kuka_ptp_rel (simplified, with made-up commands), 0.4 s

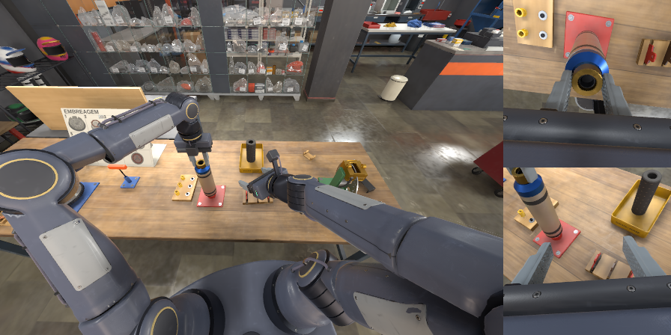R joints -129 22 -117 142 100 12 71, 392 -99 1048, 75 34 -57, 41 -91 0, 86. L joints 1 41 41 75 -42 87 -147, 509 77 1038, 0 0 -100, -18 -98 0, 36. Torso joints 488. Base. Head -12 49. Camera 49 -17 1499, 64 -14 -75, -22 -98 0

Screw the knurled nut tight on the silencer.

R: PTP_REL {A1 -0.14, A2 -0.04, A3 -0.11, A4 -0.02, A5 -0.26, A6 -0.06, A7 0.25}
L: PTP_REL {A1 1.18, A2 0.83, A3 2.55, A4 -0.06, A5 -1.62, A6 0.90, A7 -9.96}
L: GRIP(49.6)
